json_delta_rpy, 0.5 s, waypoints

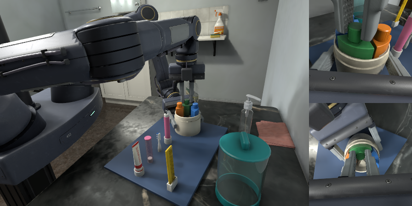R 510 122 116, 0 0 -100, 100 5 0, 17. L 514 92 42, 42 -87 -26, -90 -43 0, 89. Base. Camera 526 -465 365, -20 89 -41, 98 18 -8

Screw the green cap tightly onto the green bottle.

{"right": {"position": {"x": -0.3, "y": 0.0, "z": -1.8}, "rotation": {"roll": 0.6, "pitch": 0.3, "yaw": -66.3}, "grip": 0.08}, "left": {"position": {"x": -0.3, "y": -0.1, "z": 0.1}, "rotation": {"roll": -0.1, "pitch": 0.0, "yaw": 0.0}, "grip": 0.74}, "base": {"forward": -0.2, "left": -0.2, "turn_left": 0.0}}
